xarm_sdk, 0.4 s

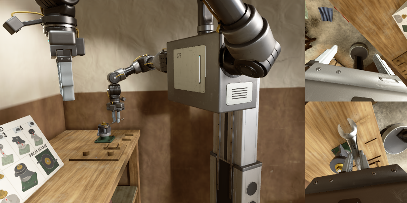R 251 -681 130, 0 0 -100, -72 69 0, 20. L 594 219 438, 0 0 -100, 0 -100 0, 110. Base. Camera 621 732 489, -41 -90 -16, -91 42 -4
right.set_servo_cartesian([251.4, -680.8, 130.3, 179.9, -0.3, -133.9])
right.set_gripper_position(154)
left.set_servo_cartesian([593.5, 219.1, 438.4, 180.0, 0.0, 0.0])
left.set_gripper_position(850)
base.move(0.0, 0.0, 0.0)

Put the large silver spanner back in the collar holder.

right.set_servo_cartesian([183.3, -687.5, 67.8, 179.9, -0.3, -122.7])
right.set_gripper_position(0)
left.set_servo_cartesian([593.7, 219.1, 438.6, 180.0, 0.0, 0.0])
